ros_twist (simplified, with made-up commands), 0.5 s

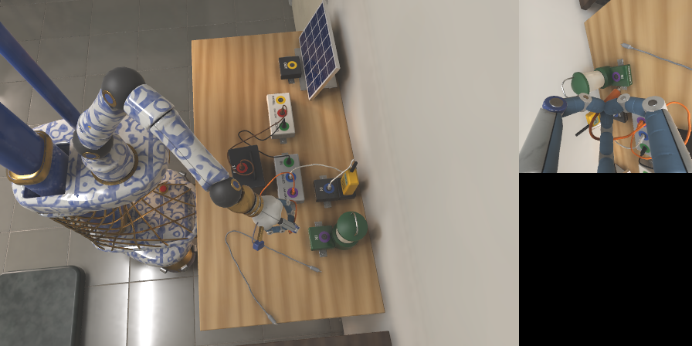R 613 -307 1005, 65 -19 -74, -48 65 -59, 1, tips 0 -10 132, 6 3 129, -7 6 133. Base. Camera 519 -564 2034, 2 38 -93, 100 -10 -2

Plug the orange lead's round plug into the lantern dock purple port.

twist: {linear: {x: 0.192, y: -0.003, z: -0.118}, angular: {x: 0.68, y: -0.38, z: -0.11}}
gripper: {position: 0.000}
thumb: {thumb_x: 0.000, thumb_y: 0.000, thumb_z: 0.000}
index: {index_x: 0.000, index_y: 0.000, index_z: 0.000}
middle: {middle_x: 0.000, middle_y: 0.000, middle_z: 0.000}
cmd_vel: {linear: {x: 0.000, y: 0.000}, angular: {z: 0.000}}
